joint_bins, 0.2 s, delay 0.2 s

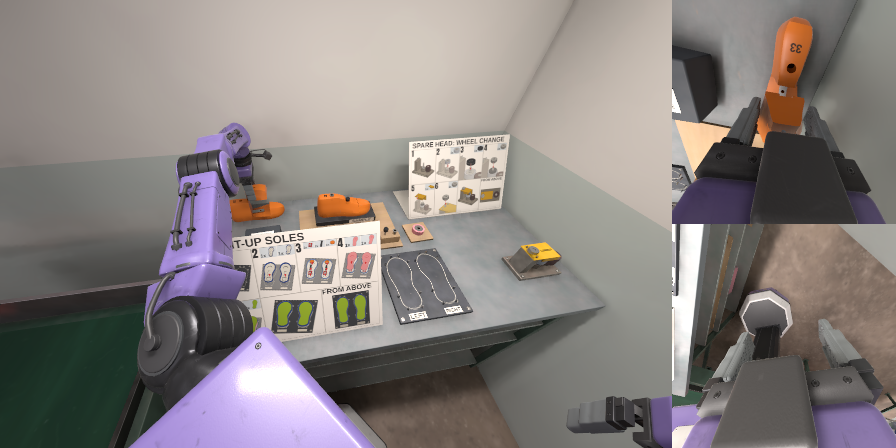R joints 152 67 45 135 -33 -103 90, 353 -235 231, 0 0 -100, 0 -100 0, 94. L joints 119 53 -19 34 20 -87 116, 416 754 123, 0 0 -100, 58 82 0, 64. Torso joints 779. Base. Head 41 45. Camera 111 55 647, 53 47 -71, 66 -75 0

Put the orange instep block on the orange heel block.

128 128 128 128 128 128 128 255 128 128 128 128 128 128 128 148 128 128 128 128 128 128
